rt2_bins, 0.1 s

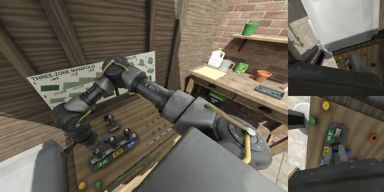R 450 2 141, 0 1 -100, 91 42 0, 18. L 440 355 346, 0 0 -100, 80 -60 0, 110. Base. Camera 114 -56 692, 58 -51 -64, -66 -75 0

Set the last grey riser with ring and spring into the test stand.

0 128 128 128 127 128 128 188 128 128 128 128 128 128 0 128 128 128
